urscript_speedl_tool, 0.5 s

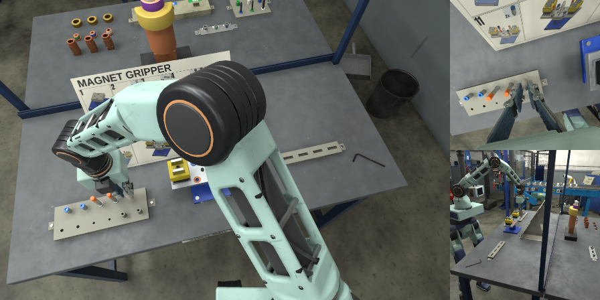R -280 747 255, 0 100 0, 97 0 24, 15. Base. Camera 824, 0 89 46, 100 0 0

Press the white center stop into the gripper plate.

speedl(in_tool([-0.017, 0.040, -0.090, 0.00, 0.00, 0.00]), a=5)
rq_move(238)
set_base([0.000, 0.000, 0.000])
